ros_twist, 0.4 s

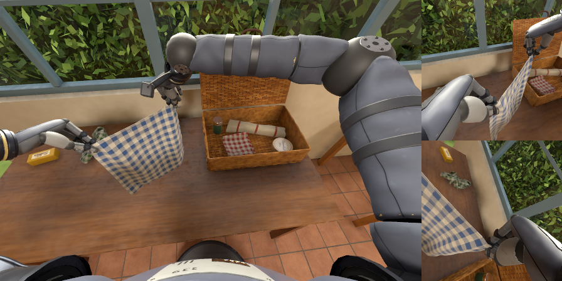R 547 125 404, 14 -11 -98, 62 78 0, 0, tips 14 42 124, 21 51 126, 4 49 126, -12 47 122, -28 49 109. L 374 313 402, 7 -57 -82, -99 -11 -1, 0, tips 15 -42 125, 21 -52 126, 3 -48 126, -13 -47 122, -28 -49 109. Base. Head 0 52. Camera 125 1 747, 62 0 -79, 0 -100 0

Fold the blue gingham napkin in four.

right_twist: {linear: {x: 0.000, y: 0.000, z: 0.000}, angular: {x: 0.00, y: 0.00, z: 0.00}}
right_gripper: {position: 0.000}
right_thumb: {thumb_x: 0.000, thumb_y: 0.000, thumb_z: 0.000}
right_index: {index_x: 0.000, index_y: 0.000, index_z: 0.000}
right_middle: {middle_x: 0.000, middle_y: 0.000, middle_z: 0.000}
right_ring: {ring_x: 0.000, ring_y: 0.000, ring_z: 0.000}
right_little: {little_x: 0.000, little_y: 0.000, little_z: 0.000}
left_twist: {linear: {x: 0.000, y: 0.000, z: 0.000}, angular: {x: 0.00, y: 0.00, z: 0.00}}
left_gripper: {position: 0.000}
left_thumb: {thumb_x: 0.000, thumb_y: 0.000, thumb_z: 0.000}
left_index: {index_x: 0.000, index_y: 0.000, index_z: 0.000}
left_middle: {middle_x: 0.000, middle_y: 0.000, middle_z: 0.000}
left_ring: {ring_x: 0.000, ring_y: 0.000, ring_z: 0.000}
left_little: {little_x: 0.000, little_y: 0.000, little_z: 0.000}
cmd_vel: {linear: {x: 0.000, y: 0.000}, angular: {z: 0.000}}
head: {pan: 0.00, tilt: 0.00}
